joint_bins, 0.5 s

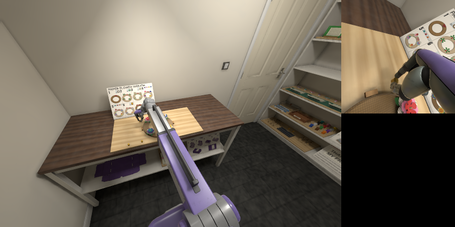R joints -2 94 188 25 -66 -43, 793 103 93, 0 1 -100, 77 64 0, 0, tips 15 37 122, 16 63 122, 6 35 81, -8 30 73, -18 31 66. Torso joints 593. Base. Camera 36 138 735, 72 -30 -62, -38 -92 0

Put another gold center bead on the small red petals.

147 131 152 136 117 111 0 128 128 128 128 128 128 128 128 128 128 128 128 128 128 128 128 128 128 128
